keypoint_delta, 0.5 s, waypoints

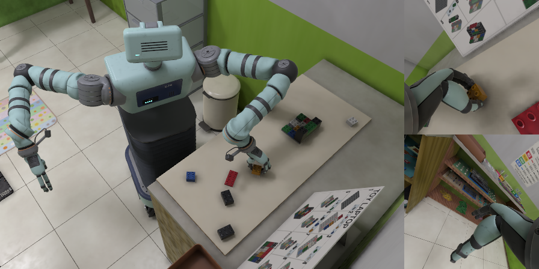R -577 1069 603, 0 100 0, 41 0 -91, 81, tips 13 -10 103, 18 89 104, 3 90 105. L 203 1043 626, 0 100 0, -95 0 30, 26, tips 13 -21 104, 20 -60 105, 6 -59 105. Base. Camera 1892, 0 80 60, 100 0 0

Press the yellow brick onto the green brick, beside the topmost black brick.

R500500501 L615436591517500504481500497t502476492i499511497m499513495 B500500500
